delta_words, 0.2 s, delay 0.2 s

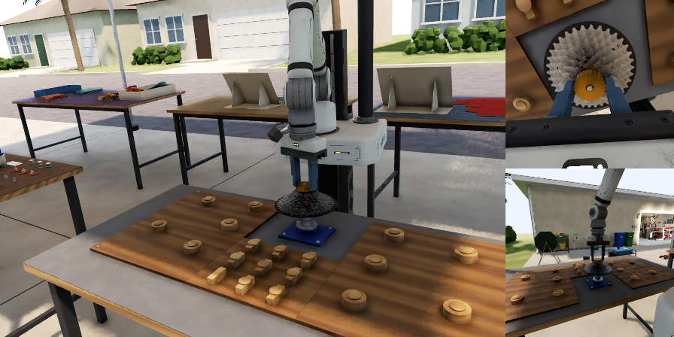R 98 380 985, 0 100 0, -68 0 74, 42. Base. Camera 514, -3 32 95, 100 9 0

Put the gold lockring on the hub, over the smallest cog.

R left 1 down 1 cw 50 close 9 B500500500
